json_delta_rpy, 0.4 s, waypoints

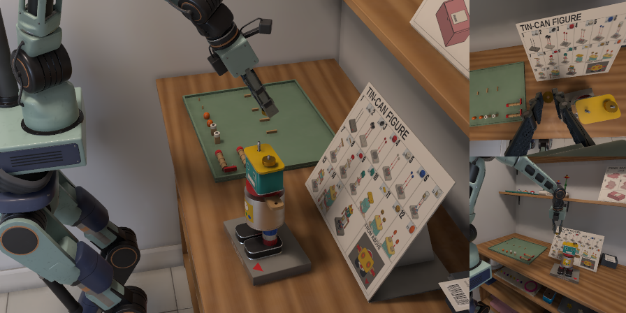R 503 -269 297, 45 8 -89, 17 -99 0, 24. Base. Camera 222 -1551 1012, 14 83 -54, 98 -18 -4

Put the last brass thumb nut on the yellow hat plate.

{"arm": {"position": {"x": -34.6, "y": -78.2, "z": 11.4}, "rotation": {"roll": -0.3, "pitch": 0.4, "yaw": -1.1}, "grip": 0.00}, "base": {"forward": -0.1, "left": 0.1, "turn_left": 0.0}}
